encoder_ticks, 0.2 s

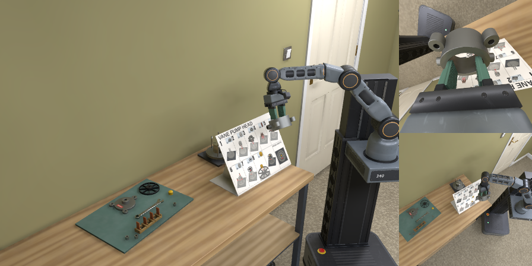R joints 95 36 58 15 97 55, 63 -521 354, 27 16 -95, 51 -86 1, 39. Torso joints 572. Base. Camera 1752 -949 1097, -90 4 -43, 5 100 -2
3130,2458,2703,2220,3149,2670,39,572,0,0,2048

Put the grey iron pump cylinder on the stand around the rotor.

3132,2458,2697,2225,3158,2670,60,573,-7,0,2065
